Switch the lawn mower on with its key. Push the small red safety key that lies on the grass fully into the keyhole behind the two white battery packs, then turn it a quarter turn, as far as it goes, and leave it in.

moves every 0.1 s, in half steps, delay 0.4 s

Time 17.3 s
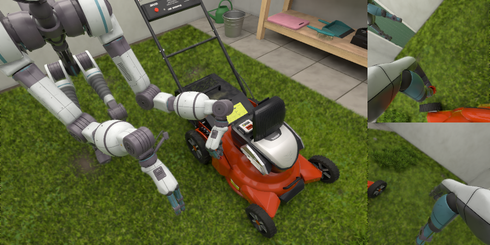C547 R466702339500600500555500416119t521486652i530630654m506630655e360686418 L521737406529595488561491579000t521452653i525431654m509444579e429697482

R500500500 L527456574509494496500e538496579
L532454585509496496500e531494562
L536454587508496497500e529492548
R500500500 L541458591509496499500e529490546
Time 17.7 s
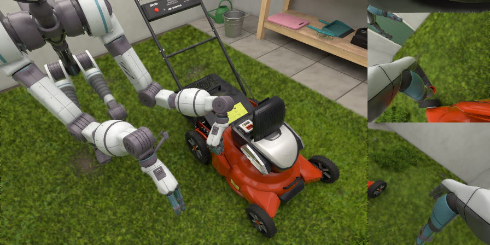C547 R466702339500600500555500416119t521486652i530630654m506630655e360686418 L523733412531595491559488580000t521452653i525431654m509444579e432697488

L544462591507498500500e532486543
L546468595506500501500e535482547
L549474595504502502500e535480547
L553482594501504504500e540476550
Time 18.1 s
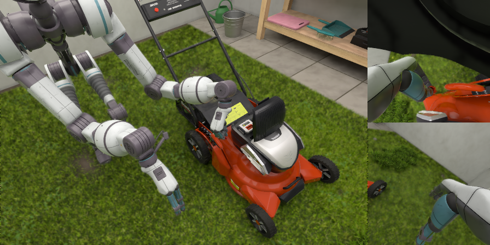C547 R466702339500600500555500416119t521486652i530630654m506630655e360686418 L530723430534594499556481581000t521452653i525431654m509444579e439696502

L557490592498506504500e550466575
L561502592495508506500e551460574
L565514591492510510500e550460551
R500500500 L567532583488512511500e553458527
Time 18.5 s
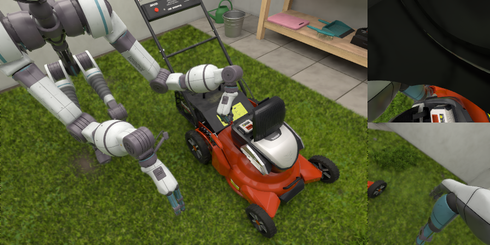C547 R466702339500600500555500416119t521486652i530630654m506630655e360686418 L540717450533594501557479580000t521452653i525431654m509444579e446693512

L567546573486514512500e555454513
L560554555488514511500
L549556536488510508500
L534548518493506505500
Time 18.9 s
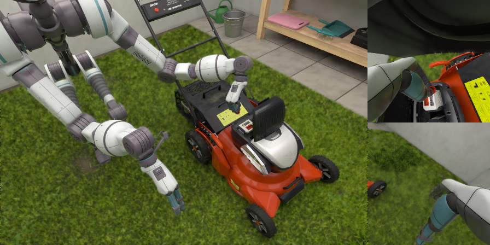C547 R465702339500600500555500416119t521486652i530630654m506630655e360686418 L554718470528596495563486576000t521452653i525431654m509444579e457685525

L521536505498504501500
R500500500 L509520499
hold
hold
